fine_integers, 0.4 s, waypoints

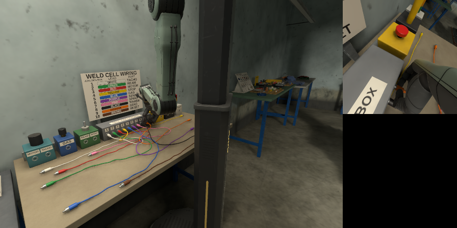R 393 -312 31, 27 33 -90, -43 -80 -42, 2, tips 21 38 128, 25 64 132, 8 54 76, -13 52 67. Base. Camera -198 664 458, 36 -88 -30, -93 -37 -3
39267,-31245,3090,-26397,6928,-2615,200,2150,3826,12834,2477,6425,13169,845,5446,7596,-1337,5191,6703,0,0,0

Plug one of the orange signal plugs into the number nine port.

40503,-31761,3261,-26423,6892,-2644,0,2451,5483,12044,2887,4637,11984,845,5456,7601,-1335,5195,6696,7,0,3
